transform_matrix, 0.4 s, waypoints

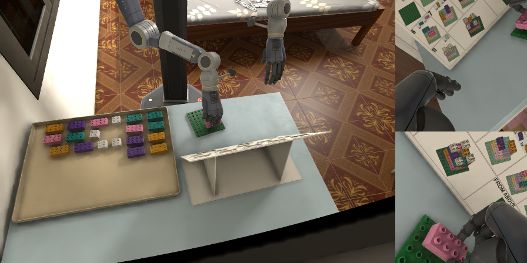R 495 174 43, 7 -19 -98, 94 35 0, 13, tips 17 28 124, 17 68 125, 6 44 63, -10 43 55, -22 42 51. L 303 411 132, 0 0 -100, -100 0 0, 96, tips 15 12 123, 21 -106 124, 4 -106 125, -12 -107 122, -28 -104 102. Base. Camera 1063 81 836, -55 4 -84, 2 100 4
right matrix: -0.341 0.938 0.069 0.495 0.917 0.348 -0.195 0.174 -0.207 -0.003 -0.978 0.043; gripper: 0.013; thumb: 0.017 0.028 0.124; index: 0.017 0.068 0.125; middle: 0.006 0.044 0.063; ring: -0.010 0.043 0.055; little: -0.022 0.042 0.051
left matrix: 0.001 -1.000 -0.004 0.303 -1.000 -0.001 0.001 0.411 -0.001 0.004 -1.000 0.132; gripper: 0.096; thumb: 0.015 0.012 0.123; index: 0.021 -0.106 0.124; middle: 0.004 -0.106 0.125; ring: -0.012 -0.107 0.122; little: -0.028 -0.104 0.102
base: 0.000 0.000 0.000

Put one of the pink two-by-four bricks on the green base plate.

right matrix: -0.313 0.946 0.081 0.496 0.925 0.323 -0.202 0.172 -0.218 0.012 -0.976 0.038; gripper: 0.000; thumb: 0.021 0.061 0.111; index: 0.020 0.035 0.111; middle: 0.006 0.045 0.063; ring: -0.011 0.044 0.055; little: -0.022 0.042 0.050
left matrix: 0.001 -1.000 -0.004 0.303 -1.000 -0.001 0.003 0.411 -0.003 0.004 -1.000 0.132; ring: -0.013 -0.107 0.122
